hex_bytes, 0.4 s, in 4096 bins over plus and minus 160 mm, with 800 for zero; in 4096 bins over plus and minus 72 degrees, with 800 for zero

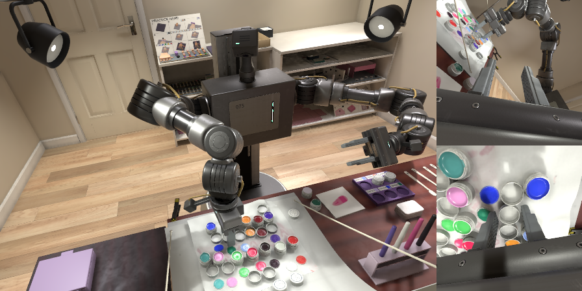R -24 606 450, 1 100 -1, -33 2 94, 37. L 333 472 599, -97 0 -24, -17 -71 69, 41. Base. Camera 623, -5 57 82, 100 8 0

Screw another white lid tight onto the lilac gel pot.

7FE7FE807800800800C12800800800800800800A03800800800
